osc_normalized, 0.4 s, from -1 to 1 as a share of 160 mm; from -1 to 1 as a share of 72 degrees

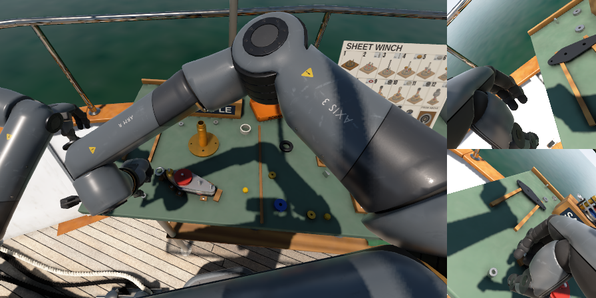R 411 176 85, 0 -1 -100, 100 -7 0, 24, tips 17 26 123, 25 66 124, 6 67 124, -13 40 66. L 589 346 144, -1 2 -100, -100 0 1, 46, tips 17 -15 124, 26 -78 125, 6 -78 125, -13 -40 67. Base. Head -10 54. Camera 122 -12 609, 58 -10 -81, -17 -99 0

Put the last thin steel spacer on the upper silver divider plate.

[-0.016, 0.069, -0.213, -0.005, 0.001, 0.041, 0.49, -0.003, -0.034, 0.008, -0.002, 0.024, 0.008, 0.000, 0.022, 0.008, 0.000, 0.002, 0.013, 0.000, 0.000, 0.000, 0.000, 0.000, 0.000, 0.03, 0.000, 0.000, 0.000, 0.000, 0.000, 0.000, 0.000, 0.000, 0.000, 0.000, 0.000, 0.000, 0.000, 0.000, 0.000, 0.000, 0.000]
